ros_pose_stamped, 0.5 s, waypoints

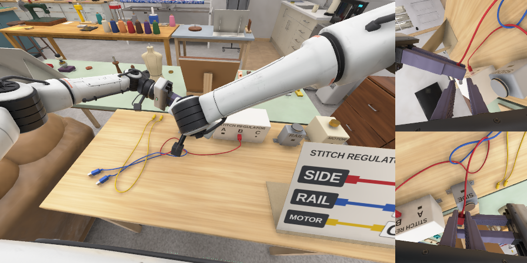R 524 61 987, 70 8 -71, 31 86 40, 15. L 556 54 996, -15 -92 -37, 30 32 -90, 27. Base. Head 6 48. Camera 148 8 1347, 66 7 -74, 11 -99 0
right_pose: {position: {x: 0.5238, y: 0.0606, z: 0.9870}, orientation: {x: 0.224, y: 0.897, z: 0.133, w: 0.356}}
right_gripper: {position: 0.0149}
left_pose: {position: {x: 0.5564, y: 0.0544, z: 0.9964}, orientation: {x: 0.170, y: 0.811, z: -0.559, w: 0.023}}
left_gripper: {position: 0.0269}
base: {forward: 0.0000, left: 0.0000, turn_left: 0.000}
head: {pan: 0.106, tilt: 0.839}

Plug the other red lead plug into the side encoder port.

right_pose: {position: {x: 0.5236, y: 0.0605, z: 0.9871}, orientation: {x: 0.223, y: 0.898, z: 0.134, w: 0.356}}
right_gripper: {position: 0.0000}
left_pose: {position: {x: 0.5628, y: 0.0953, z: 1.0136}, orientation: {x: 0.170, y: 0.811, z: -0.559, w: 0.022}}
base: {forward: 0.0000, left: 0.0000, turn_left: 0.001}
